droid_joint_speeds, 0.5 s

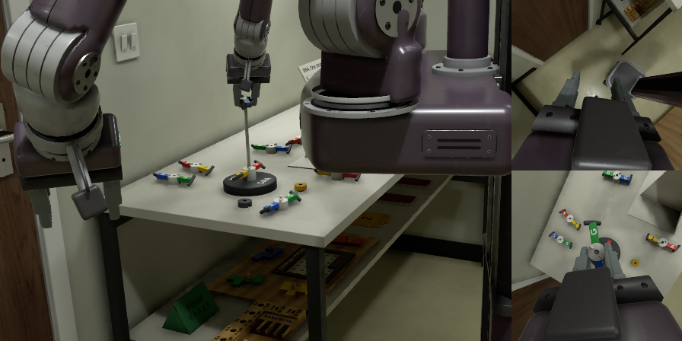R joints 46 51 9 95 47 -15 -25, 411 -610 1021, 25 -53 -81, -93 -36 -6, 29. L joints 49 -1 69 76 -140 -60 39, 348 329 1097, 27 -54 -80, -89 -45 0, 60. Torso joints 864. Base. Camera -20 986 1350, 24 -93 -29, -97 -24 -6

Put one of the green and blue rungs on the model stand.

[0.00, 0.04, 0.04, -0.05, -0.08, -0.02, 0.09, 0.99, 0.00, 0.00, 0.00, 0.00, 0.00, 0.00, 0.00, 0.36, 0.000, 0.000, 0.000, 0.000]
